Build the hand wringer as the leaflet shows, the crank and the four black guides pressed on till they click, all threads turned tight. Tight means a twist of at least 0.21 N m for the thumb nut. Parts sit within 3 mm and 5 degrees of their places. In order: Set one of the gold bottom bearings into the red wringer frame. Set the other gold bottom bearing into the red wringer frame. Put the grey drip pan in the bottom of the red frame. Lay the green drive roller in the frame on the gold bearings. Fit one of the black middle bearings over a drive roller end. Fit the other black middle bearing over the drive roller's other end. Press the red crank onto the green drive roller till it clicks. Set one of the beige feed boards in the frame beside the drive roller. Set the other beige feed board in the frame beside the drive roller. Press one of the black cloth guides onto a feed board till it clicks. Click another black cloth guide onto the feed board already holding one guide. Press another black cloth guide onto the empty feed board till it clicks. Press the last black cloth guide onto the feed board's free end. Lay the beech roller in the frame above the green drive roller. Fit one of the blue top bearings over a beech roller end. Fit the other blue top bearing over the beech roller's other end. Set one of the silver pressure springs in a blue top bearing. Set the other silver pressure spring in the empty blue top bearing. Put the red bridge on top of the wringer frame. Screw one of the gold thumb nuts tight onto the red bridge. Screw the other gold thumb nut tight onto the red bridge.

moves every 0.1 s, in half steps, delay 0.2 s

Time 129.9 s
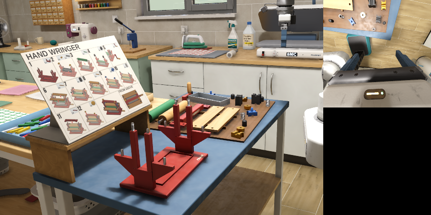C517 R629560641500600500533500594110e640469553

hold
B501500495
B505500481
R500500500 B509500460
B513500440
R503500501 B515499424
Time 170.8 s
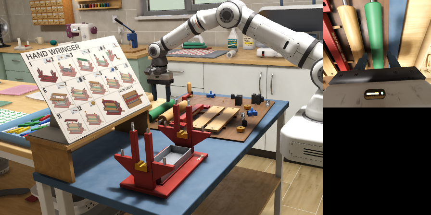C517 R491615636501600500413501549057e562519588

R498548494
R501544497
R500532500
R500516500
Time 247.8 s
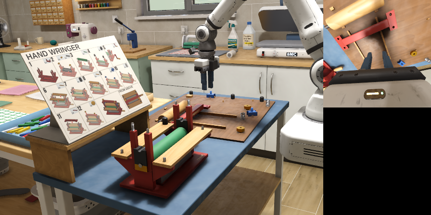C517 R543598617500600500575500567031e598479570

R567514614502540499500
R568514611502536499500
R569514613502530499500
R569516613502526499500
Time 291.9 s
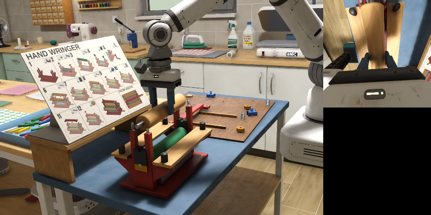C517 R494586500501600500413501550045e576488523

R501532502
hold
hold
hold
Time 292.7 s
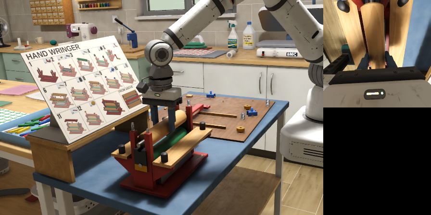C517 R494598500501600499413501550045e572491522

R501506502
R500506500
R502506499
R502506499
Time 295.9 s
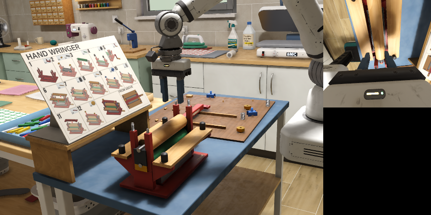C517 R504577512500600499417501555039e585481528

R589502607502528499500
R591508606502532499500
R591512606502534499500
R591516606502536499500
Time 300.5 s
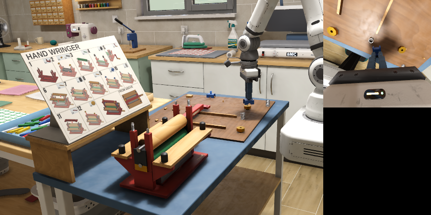C517 R582607606501600500497500600008e616472563

R415450410498522501500
R415450410498524501500
R414450408498526501500
R414450408498526501500
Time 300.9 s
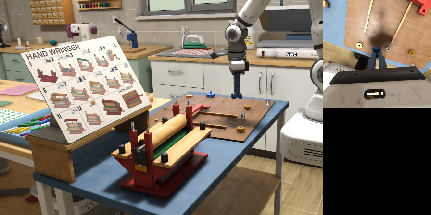C517 R565595588501600501510499600008e618469551

R414450408498526501500
R414450408498526501500
R414450408498526501500
R412450409498524501500
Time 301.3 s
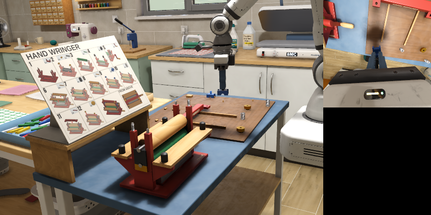C517 R548585569501600501528499596008e618469545

R412452409498522501500
R412452409498520501500
R413456407498514501500
R414466408498510501500
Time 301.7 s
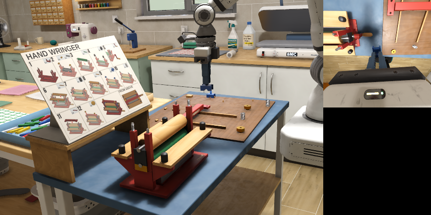C517 R531574550501600500544499590008e611470542

R423500419
R438536435
R464554464498502501500
R486552485
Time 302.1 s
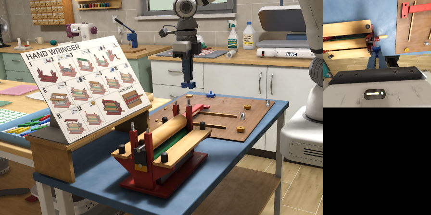C517 R514568532501600500551499586008e600473537

R500532500
R501512502
hold
hold
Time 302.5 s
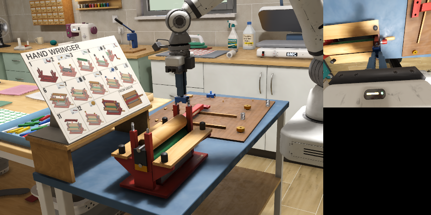C517 R510578527501600500551500586008e592477535

R501502502
R500506500
R500510500
R500512500
R502512499
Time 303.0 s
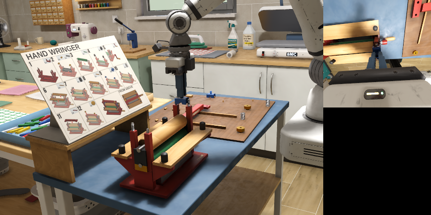C517 R509579527500600499551500586008e592477535

R502510499
R500508500
hold
hold
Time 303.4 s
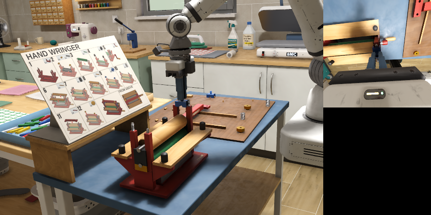C517 R510581527501600500551500586008e591477535

hold
R502512499
R502526499
R500540500
R500542500
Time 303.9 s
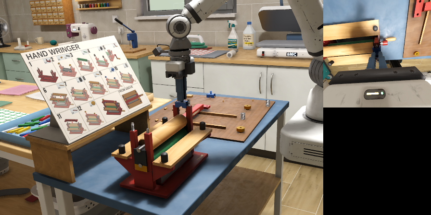C517 R510583527500600499551500586008e591477535

R501538502
R500528500
R500514500
R500506500
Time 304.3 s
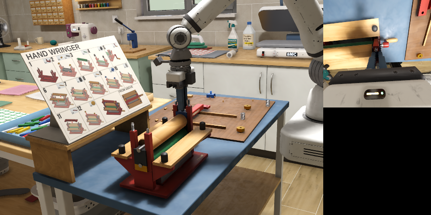C517 R510591527501600500551500586008e587479535

hold
hold
R500500500502498499510
hold
R500500500500500500500
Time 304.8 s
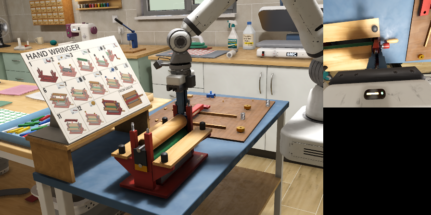C517 R510593527501600499551500586008e586480535

hold
hold
hold
hold
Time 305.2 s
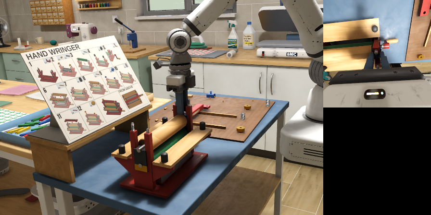C517 R510593527501600500551500586018e586480534

hold
R500474500
R501446502
R504420509
R508414523500500500504
R516432561
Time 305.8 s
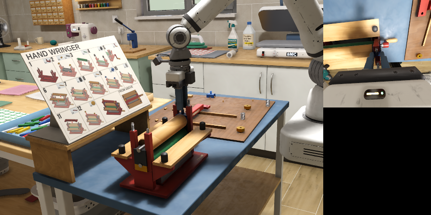C517 R510588527501600500551500586018e588479535

R529462598
R535494623
R536512627
R534524626
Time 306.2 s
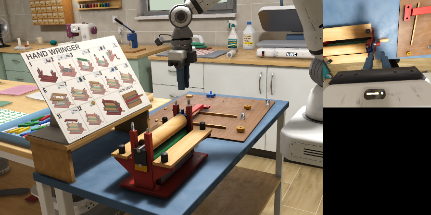C517 R513574539501600500551500586022e597474539

R534526626
R536528627502498499500
R536528627
R534526626
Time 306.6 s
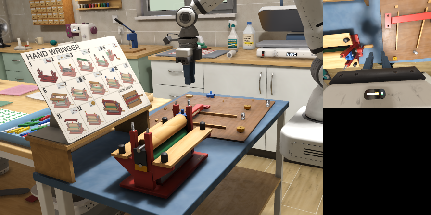C517 R520578564501600499551500586022e600474547

R534526626
R534526626
R536528627
R536526627
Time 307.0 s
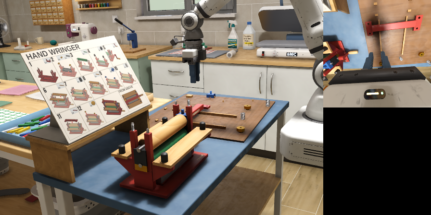C517 R527583590501600499550500586022e599475557

R536526627501498502500
R534526626
R534526626
R533526627
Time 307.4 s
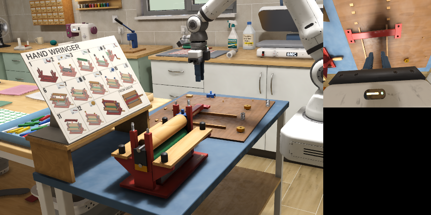C517 R534588616501600499550501587022e597479569

R534526628
R536526627
R536526625
R534526626502498499500
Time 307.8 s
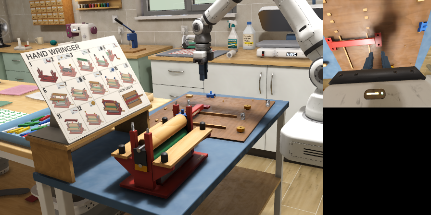C517 R541594642500600499549501587022e595487584

R534528626
R534532626
R533538620
R527552604
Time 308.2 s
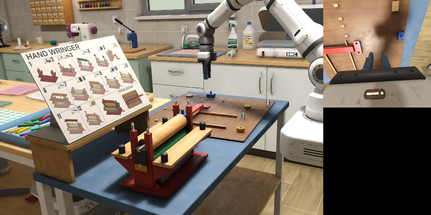C517 R548599668501600499549501587022e595498600

R521566584
R514566551
R505554523
R499530503
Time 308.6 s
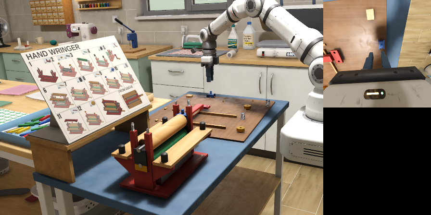C517 R554610690501600499549501587022e595515614

hold
R499502498
hold
hold
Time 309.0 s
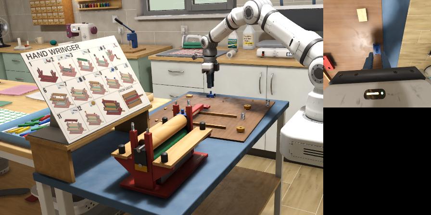C517 R554617693501600499549500587022e594520618

hold
R500514500501502502500
R500530500501504502500
R500536500
R500530500
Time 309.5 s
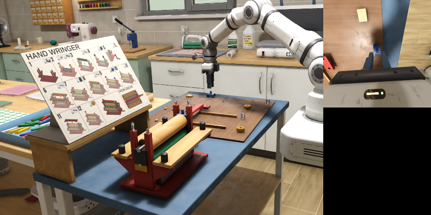C517 R554618693500600500549500587022e594520618

R500516500
hold
R500500500
R500500500500500500478
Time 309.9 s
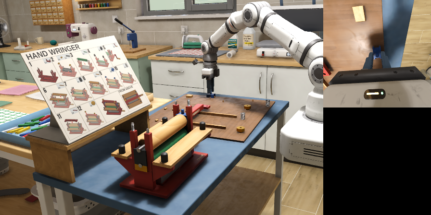C517 R554624693500600500550500586022e593523619

hold
hold
hold
hold
hold
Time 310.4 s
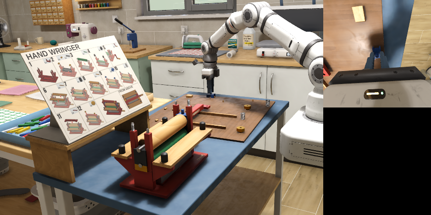C517 R554624693500600500550500586012e593523619

hold
hold
R499474498
R496448491
R485428467
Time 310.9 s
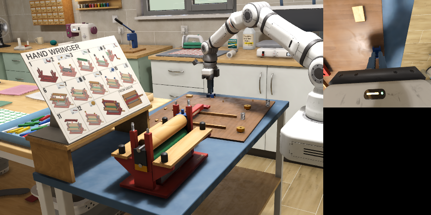C517 R554624693500600500550500586008e593523619

R473426441
R459434415
R450448394
R445462383
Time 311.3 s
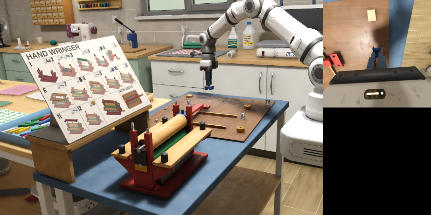C517 R550610685500600500550500586008e594513613

R441470381
R441474381
R444472381
R444472381
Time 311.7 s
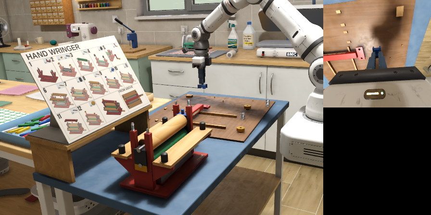C517 R539603661500600500550500586008e591500598

R444472381
R441474381
R443472380
R444472381
